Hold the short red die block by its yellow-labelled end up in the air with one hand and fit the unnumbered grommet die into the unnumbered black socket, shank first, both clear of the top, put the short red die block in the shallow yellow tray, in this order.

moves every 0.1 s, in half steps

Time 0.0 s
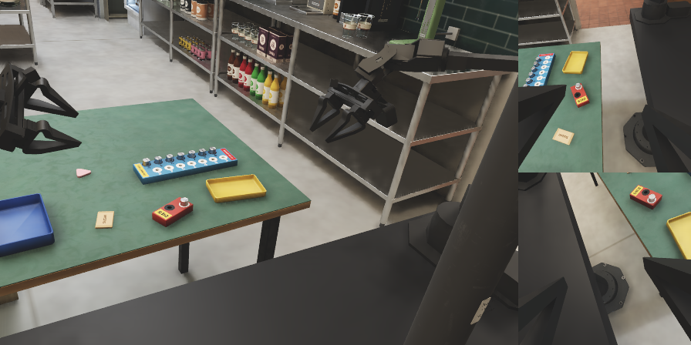C530 R543593451441575470472516595066 L438583406570558541529530409066

R496488501501500504500 L501488502504500499500
L504494505502498499500
L507502510500496500500
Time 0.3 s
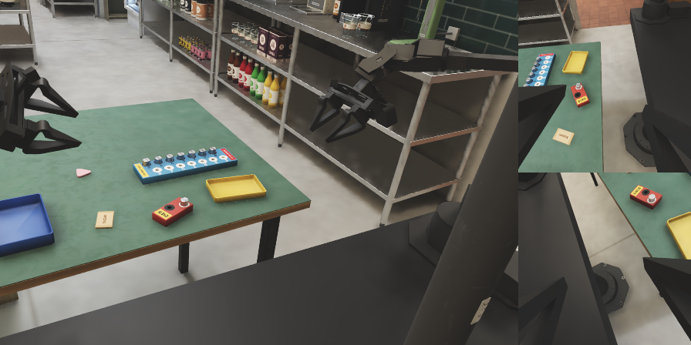C530 R543593451441575470472516595066 L438583406570558541529530409066

L514516521496492501500
L524534533492488500500
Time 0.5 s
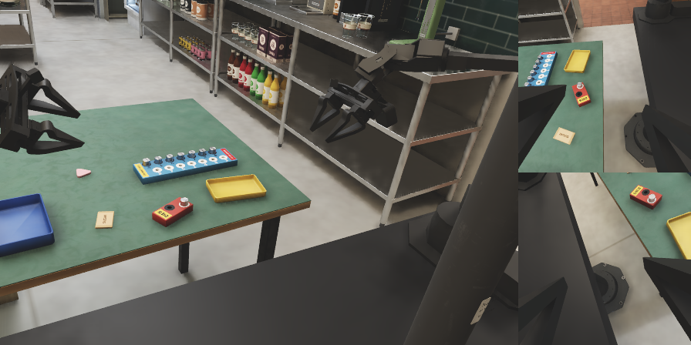C530 R543593451441575470472516595066 L438584408568559543531529410066

L532554547488480501500
L538572560486474502500
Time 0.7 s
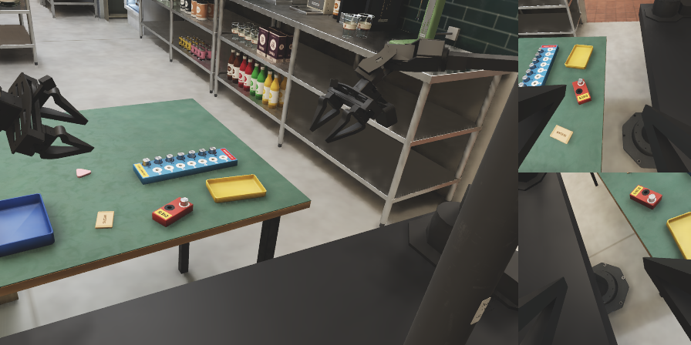C530 R543593451441575470472516595066 L440587410567560544535526410066

L542580573484470502500
L544582583484468502500
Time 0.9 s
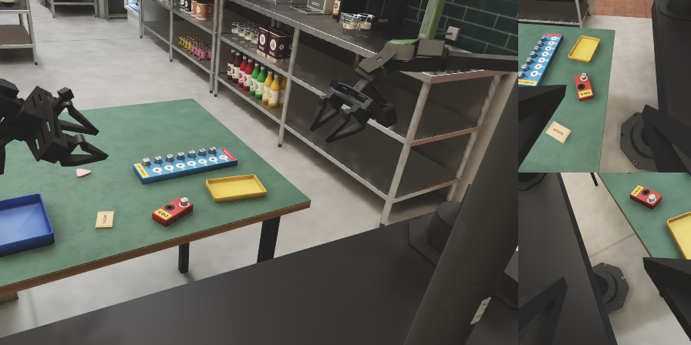C530 R543593451441575470472516595066 L444596417562564546544521413066

L546582587482466503500
L546586587482466503500
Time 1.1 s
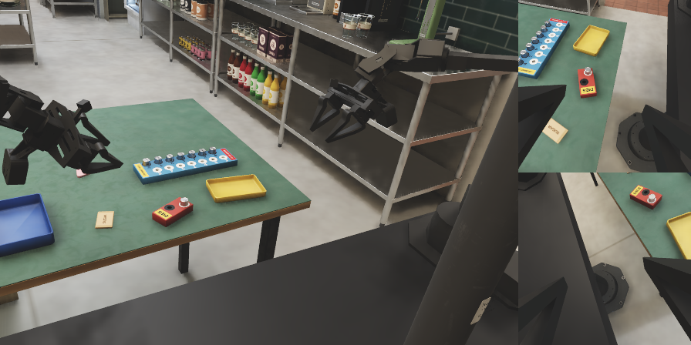C530 R543593451441575470472516595066 L446601422558566547550517415066

L546584587484466502500
L544578589485466504500
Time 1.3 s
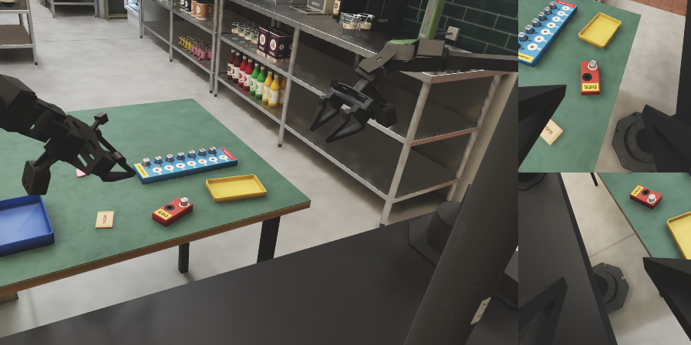C530 R543593451441575470472516595066 L451612430552571548560510421066

L545578591485466504500
L547578591485466504500
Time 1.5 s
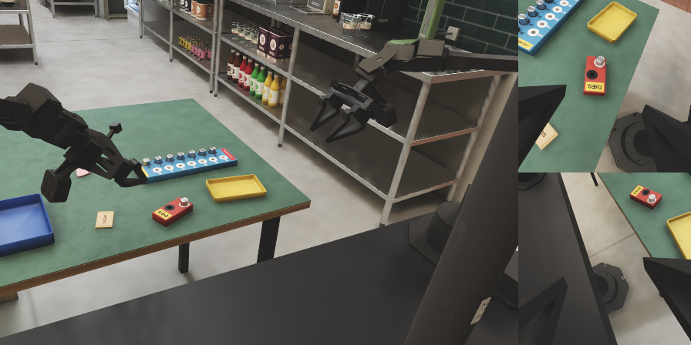C530 R543593451441575470472516595066 L454619436546575548568506427066

L548580588487468504500
L547580584490472503500
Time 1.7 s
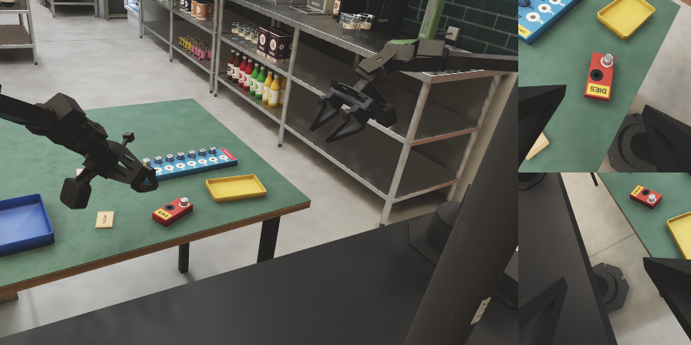C530 R543593451441575470472516595066 L457627442540578548575502433066

L539574572494480502500
L531568558498488501500
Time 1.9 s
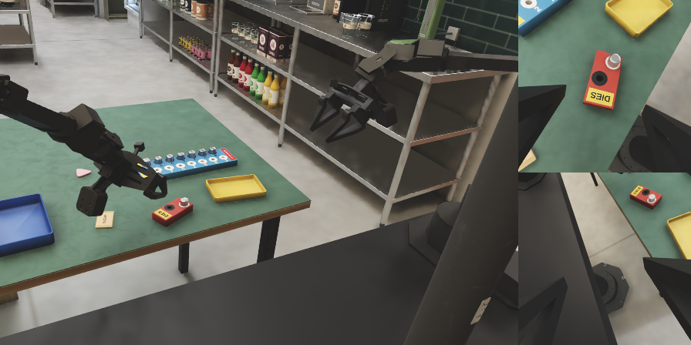C530 R543593451441575470472516595066 L460635447537580548578501437066

L523552543502492499500
L516534533
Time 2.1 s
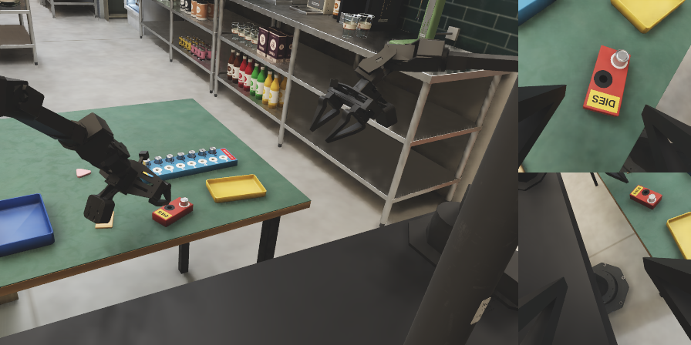C530 R543593451441575470472516595066 L461641449536580547579500439066

L513512525
L510496520
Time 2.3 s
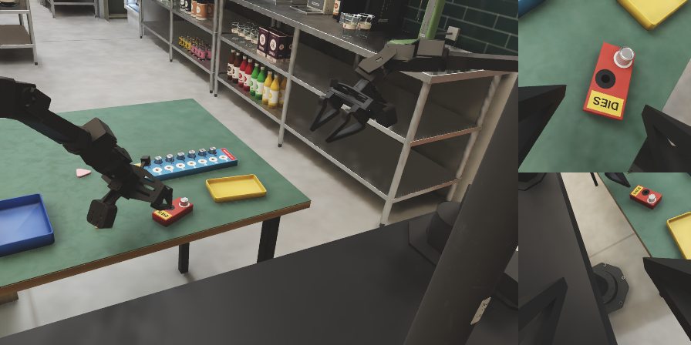C530 R543593451441575470472516595066 L462643450536580548580500440066

hold
hold
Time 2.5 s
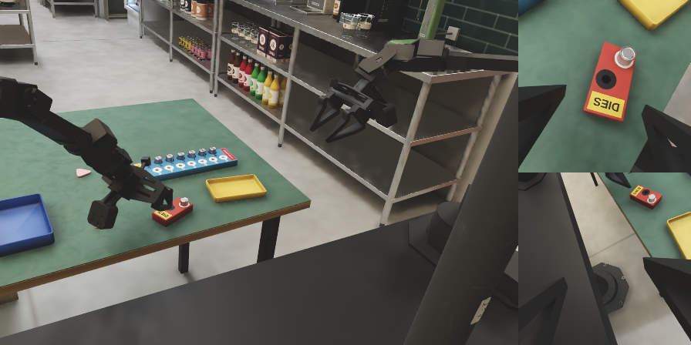C530 R543593451441575470472516595066 L462644450536580548580500440066

L508484512
L509494508504504501500
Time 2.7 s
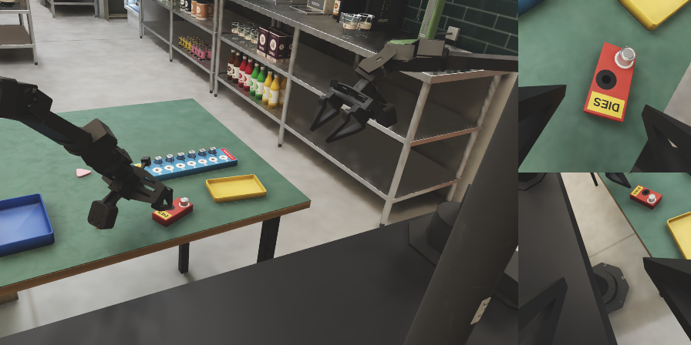C530 R543593451441575470472516595066 L462644450536580548580500440066

L511506503
L515522502505508503500
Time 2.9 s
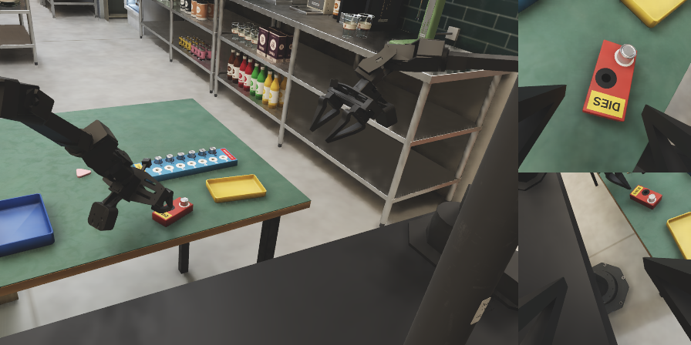C530 R543593451441575470472516595066 L462645450536580548579501439066

L518532505507508504500
L520534511507506504500
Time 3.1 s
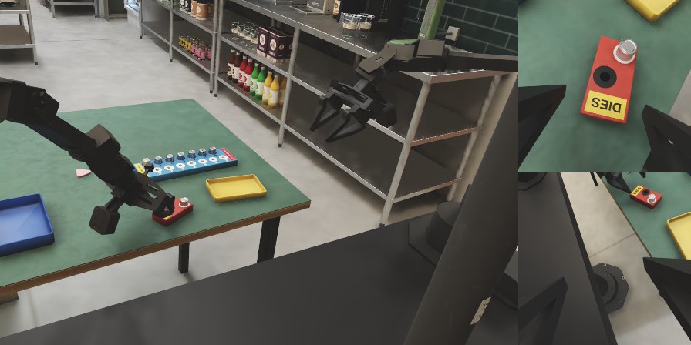C530 R543593451441575470472516595066 L463648450536580548577503437066

L518528518
L516520518506502498500
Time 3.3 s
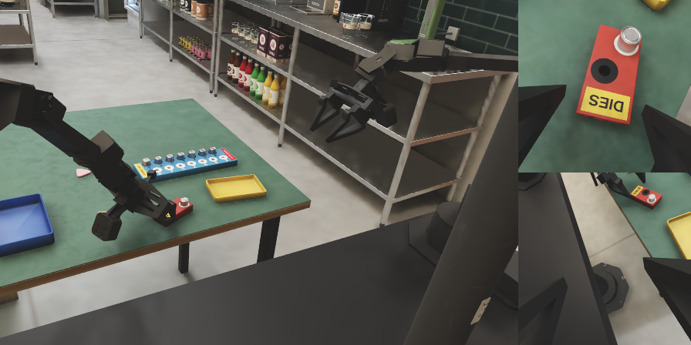C530 R543593451441575470472516595066 L464653450535581547577504436066

L512508521
L510496520
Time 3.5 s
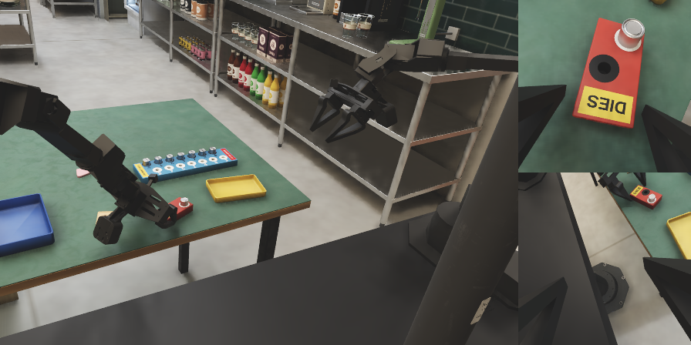C530 R543593451441575470472516595066 L465654451536580547576504435066

L507488519
hold
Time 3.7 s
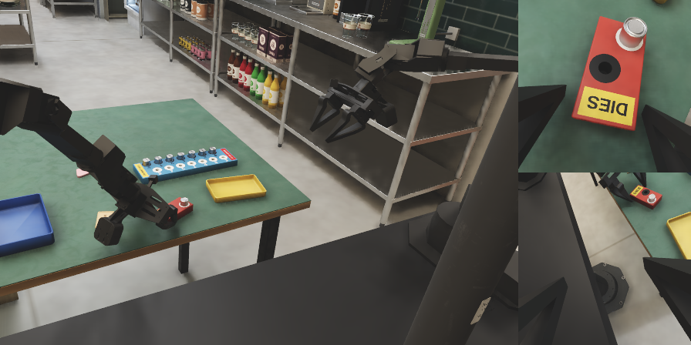C530 R543593451441575470472516595066 L465655451536580548576504436066

hold
L506482515506500500460
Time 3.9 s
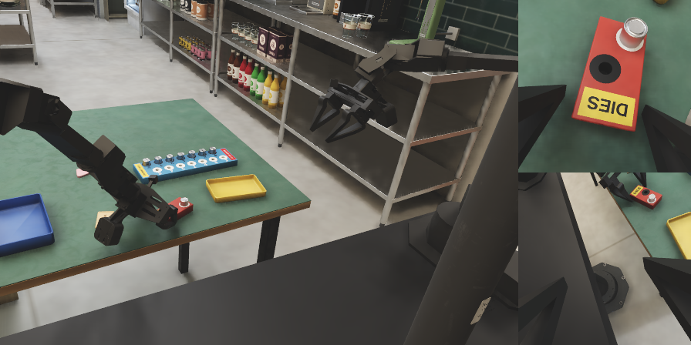C530 R543593451441575470472516595066 L465655451536580548576504436066

L506482515506500500460
L506482515506500498460
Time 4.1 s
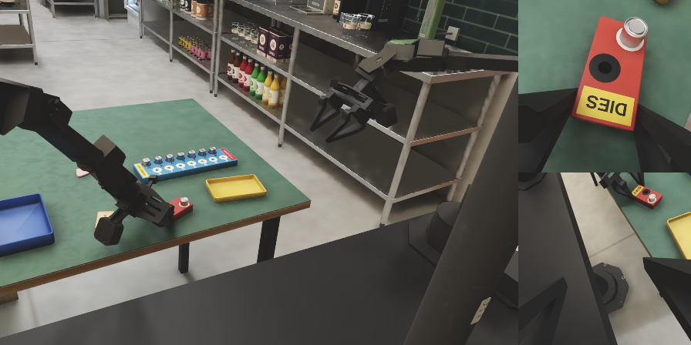C530 R543593451441575470472516595066 L465655451536580548576504436045

L506482515506500498490
R494486502 L506478515506500498490
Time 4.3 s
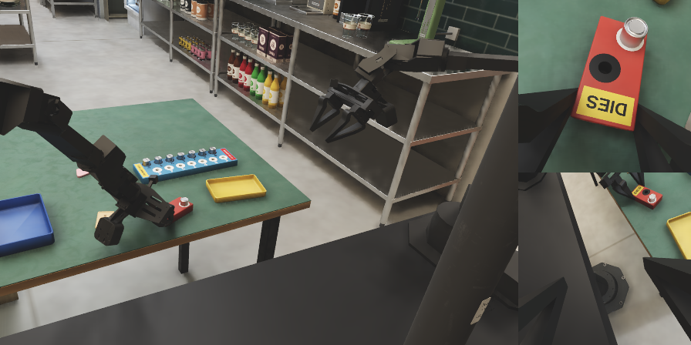C530 R543593451441575470472516595066 L465655451536580548577504436045

R487486504503500503500 L509460516508500498490
R476486509505500505500 L512438520510500497500
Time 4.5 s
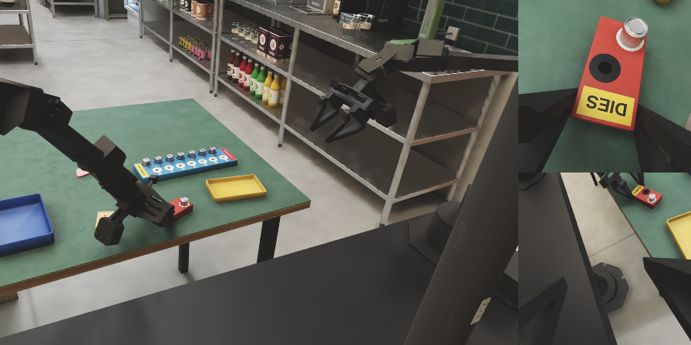C530 R542593451442576471472515595066 L465655451536580548577504436045

R456490521507500504500 L514412521
R436498531509500502500 L520386526512504497500
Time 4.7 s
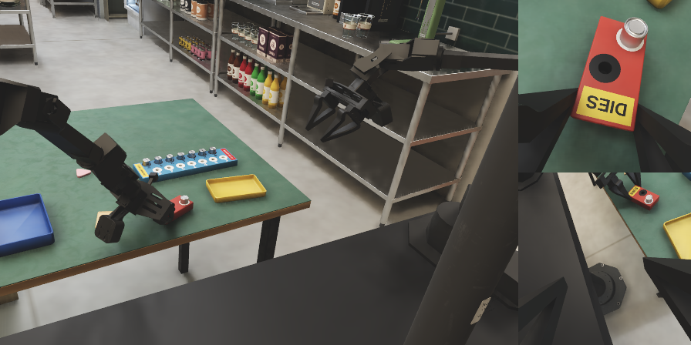C530 R539593453441576472472514595066 L465652451536581547578503437045

R415506543512500499500 L535366534514508498500
R400514549513500496500 L546362539514512498500
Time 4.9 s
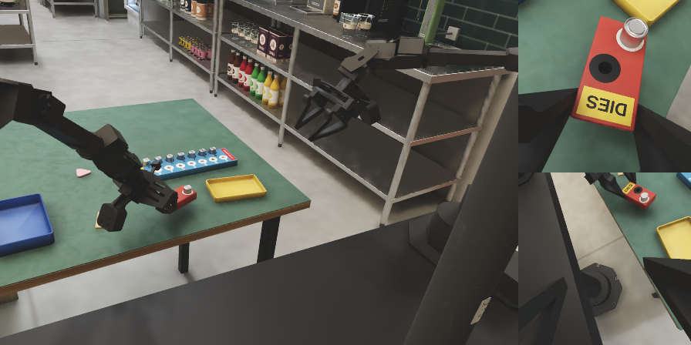C530 R533595457443578474473512595066 L467645453536580547577503436045

R389518555515500496500 L568384547510520499500
R383522558517500495472 L582414554506526500500
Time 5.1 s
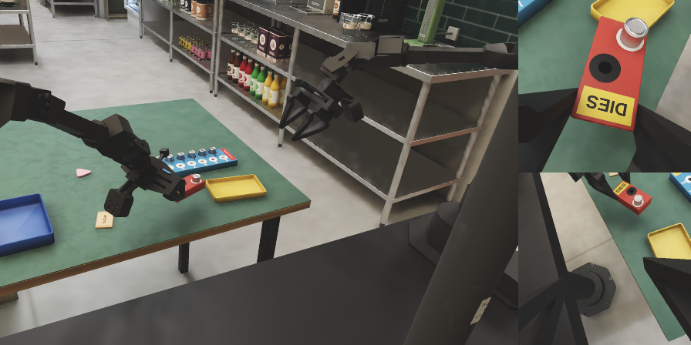C530 R525598461445580477473509596066 L472638456539580546573503432045

R382524561517500495500 L587436556506528500500
R382524559517498495500 L581462552504526501500
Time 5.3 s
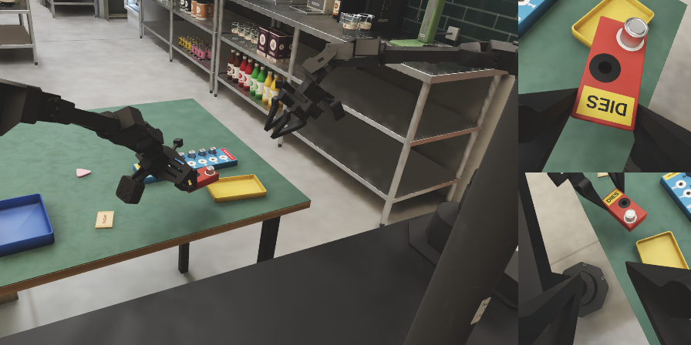C530 R516602466447583480473506596038 L478636459542580542568504426045

R387530555515498496500 L565468544506520498500
R397538548515498496500 L547468534506514498500
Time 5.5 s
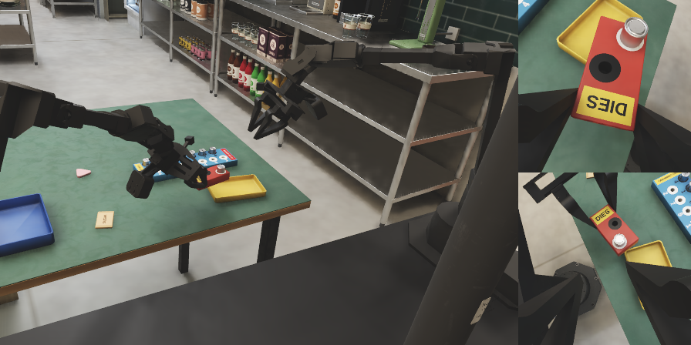C530 R507605470450585483473503596038 L483636462544581540564503423045

R416546532 L528468525
R434546517
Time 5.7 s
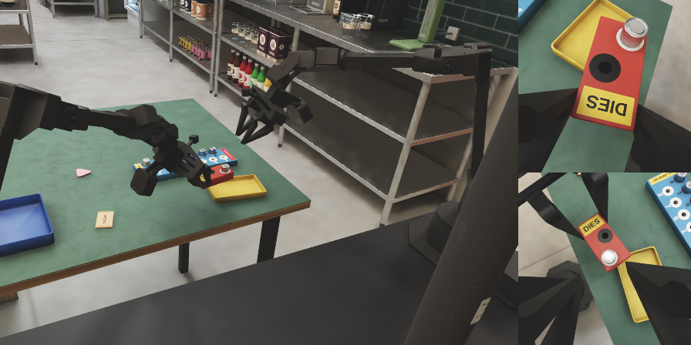C530 R502611473452586485473501596038 L484636463544581539562504422045

R452534505
R465516500
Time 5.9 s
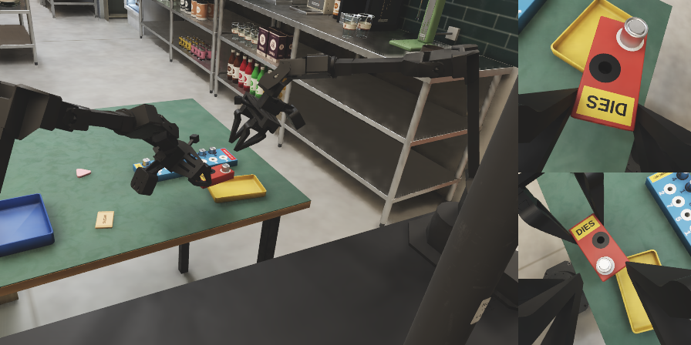C530 R499615473452587486473501596038 L484635463544581539562504421045

R475498499504500507500
hold
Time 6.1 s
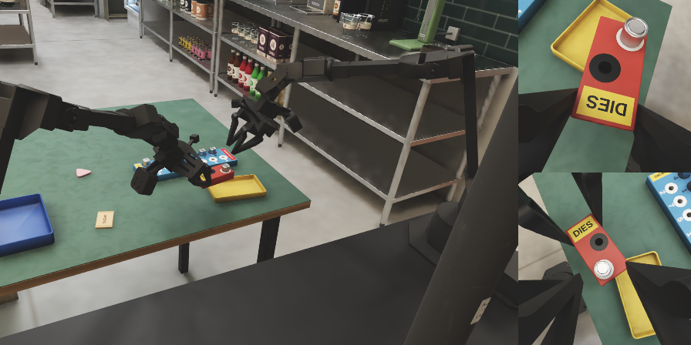C530 R498617474452586486473500596038 L484635463544581538562504421045

hold
hold
R493492496499502504500
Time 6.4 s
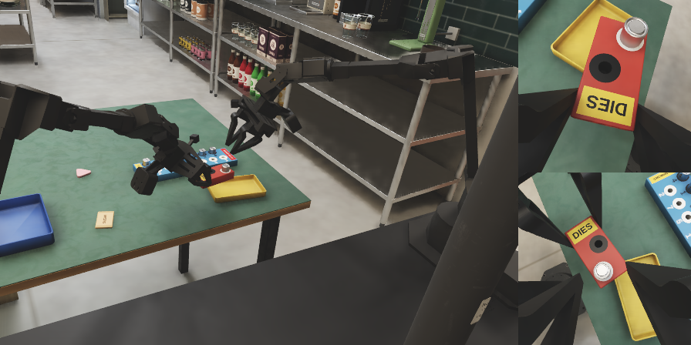C530 R497617474451586487473500596038 L484635463544581538562504421045

R494506493498506501500
R495520489494514500500
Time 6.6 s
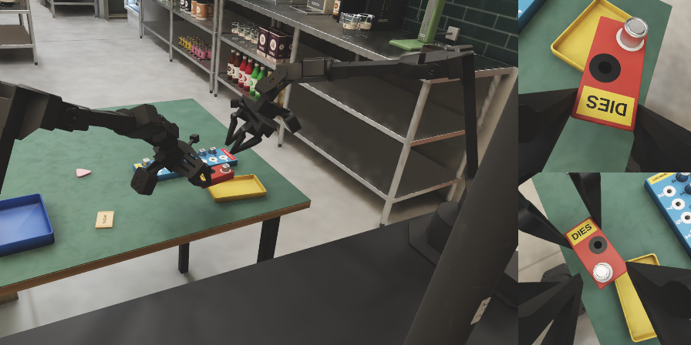C530 R497617474451586487474500597038 L484635463544581538562504421045

R494534485492518500500
R489538484494516502500
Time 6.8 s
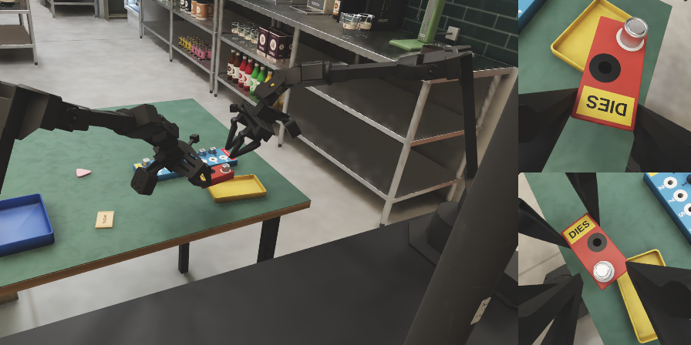C530 R497621473451586487479503598038 L484635463544581538562504421045

R486536487497512503500
R487528489499506502500
